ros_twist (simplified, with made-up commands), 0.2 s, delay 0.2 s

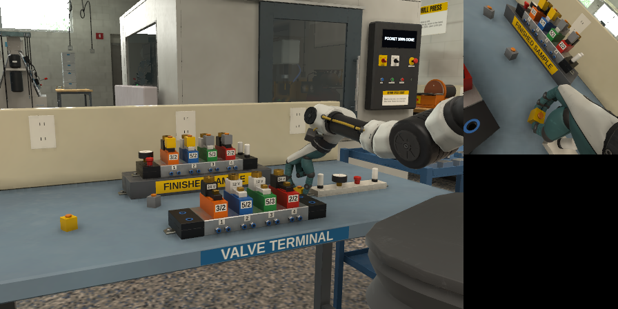R 656 -430 24, 0 0 -100, 100 7 0, 20, tips 14 27 124, 24 62 125, 7 63 125, -10 40 59, -21 40 53. Base. Camera -49 490 323, 72 -67 -17, -68 -73 0

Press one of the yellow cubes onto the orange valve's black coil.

twist: {linear: {x: -0.052, y: 0.044, z: 0.151}, angular: {x: 0.01, y: 0.00, z: 0.28}}
gripper: {position: 0.006}
thumb: {thumb_x: 0.000, thumb_y: 0.000, thumb_z: 0.000}
index: {index_x: 0.000, index_y: 0.000, index_z: 0.000}
middle: {middle_x: 0.000, middle_y: 0.000, middle_z: 0.000}
ring: {ring_x: 0.000, ring_y: 0.000, ring_z: 0.000}
little: {little_x: -0.002, little_y: 0.005, little_z: -0.004}
cmd_vel: {linear: {x: 0.000, y: 0.000}, angular: {z: 0.00}}
